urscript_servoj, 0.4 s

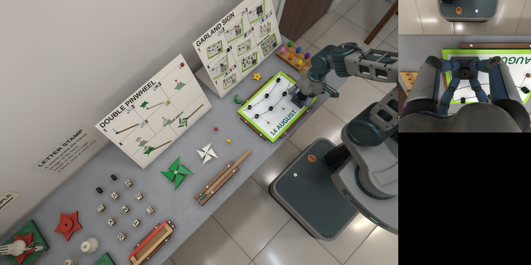R joints 110 -15 -2 137 0 45 -51, -21 -409 57, 0 0 -100, 72 -70 0, 39, tips 0 -29 157, 29 0 157, 0 29 158, -29 0 157. Torso joints 520. Base. Camera 561 -276 1040, -14 -31 -94, -74 67 -11
servoj([1.9181, -0.2555, -0.0428, 2.3960, 0.0054, 0.7855, -0.8956])
rq_move(193)
set_thumb([0.000, -0.029, 0.157])
set_index([0.029, 0.000, 0.157])
set_middle([0.000, 0.029, 0.158])
set_ring([-0.029, 0.000, 0.157])
set_torso([0.520])
set_base([0.000, 0.000, 0.0000])

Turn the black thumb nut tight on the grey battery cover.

servoj([2.0779, -0.5053, -0.0093, 2.3579, 0.0022, 0.7894, -1.7225])
set_thumb([0.000, -0.028, 0.158])
set_base([0.000, 0.000, -0.0003])
